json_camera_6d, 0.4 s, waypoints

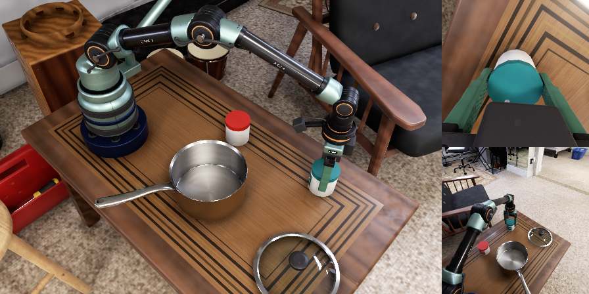R 248 65 986, 2 66 75, -32 72 -62, 65. Camera 836, -1 -66 -75
{"arm": {"position": [0.248, 0.065, 0.986], "rotation": [0.948, 0.229, -0.223, -0.319, 0.716, -0.621], "gripper": 0.065}}

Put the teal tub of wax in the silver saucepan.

{"arm": {"position": [0.247, 0.045, 0.963], "rotation": [0.946, 0.232, -0.226, -0.324, 0.716, -0.618], "gripper": 0.055}}
